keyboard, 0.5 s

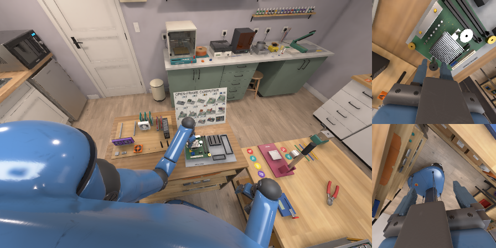R 317 748 96, 0 100 0, 82 0 -58, 94. L 14 761 423, 0 100 0, 60 0 -80, 35. Base. Head 20 52. Camera 1703, 0 79 61, 100 0 0

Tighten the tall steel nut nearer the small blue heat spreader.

L> e4 x35
